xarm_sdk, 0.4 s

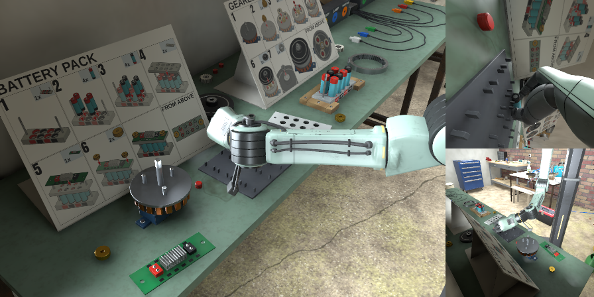R 326 479 24, 70 -33 -63, 52 84 14, 11, tips 19 35 149, 21 78 150, 8 52 90, -13 49 80. Base. Camera -537 393 642, 79 12 -60, 14 -99 -1
arm.set_servo_cartesian([326.1, 478.7, 23.8, 167.6, 49.5, 139.0])
arm.set_gripper_position(84)
arm.move_thumb(19.1, 34.8, 148.7)
arm.move_index(21.0, 78.3, 150.1)
arm.move_middle(8.0, 52.3, 89.6)
arm.move_ring(-13.4, 48.7, 79.5)
base.move(0.0, 0.0, 0.0)

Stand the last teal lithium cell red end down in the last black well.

arm.set_servo_cartesian([325.6, 478.8, 22.3, 167.6, 49.5, 138.6])
arm.set_gripper_position(29)
arm.move_thumb(19.7, 39.9, 148.7)
arm.move_index(21.0, 73.3, 150.1)
arm.move_middle(8.0, 52.6, 89.2)
arm.move_ring(-13.4, 48.5, 79.4)
